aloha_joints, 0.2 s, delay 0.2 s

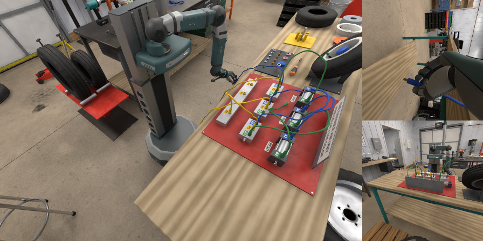R joints -60 84 98 -60 -54, 348 464 712, 66 18 -73, -18 98 8, 10, tips 15 33 124, 24 59 126, 6 58 126. Torso joints 738. Base. Camera 737 -576 1570, -45 44 -78, 77 63 -8
[-1.049, 1.464, 1.715, -1.044, -0.939, 0.11, 0.015, 0.033, 0.124, 0.024, 0.059, 0.126, 0.006, 0.058, 0.126, 0.738, 0.000, 0.000, 0.000]

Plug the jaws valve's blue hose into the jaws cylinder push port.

[-1.048, 1.463, 1.715, -1.044, -0.939, 0.00, 0.015, 0.037, 0.124, 0.024, 0.055, 0.125, 0.006, 0.051, 0.125, 0.738, 0.000, 0.000, 0.000]
